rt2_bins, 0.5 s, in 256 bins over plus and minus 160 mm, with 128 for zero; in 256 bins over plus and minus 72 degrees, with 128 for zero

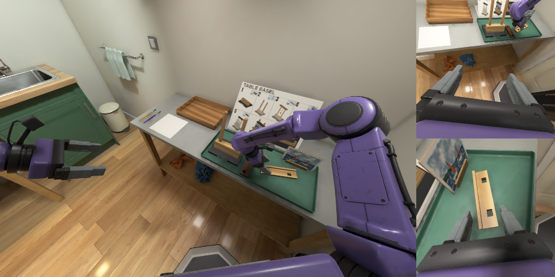R 464 -332 50, -21 -67 -71, -95 30 0, 60. L 407 296 287, 36 -67 -65, -87 -49 1, 94. Camera 129 -9 631, 68 -7 -73, -11 -99 0

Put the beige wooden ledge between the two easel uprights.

0 128 128 117 128 128 128 93 128 128 128 128 128 128 0
